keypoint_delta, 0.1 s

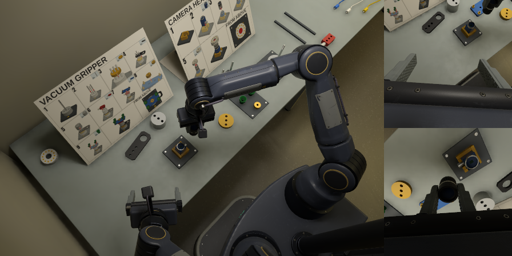R 60 938 435, 1 100 0, -96 1 -27, 32. L -55 846 187, -5 74 67, 100 -1 8, 110. Base. Camera 1064, 5 91 42, 100 -6 0

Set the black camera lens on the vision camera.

R469510469487500504511500497 L500500500 B500500500
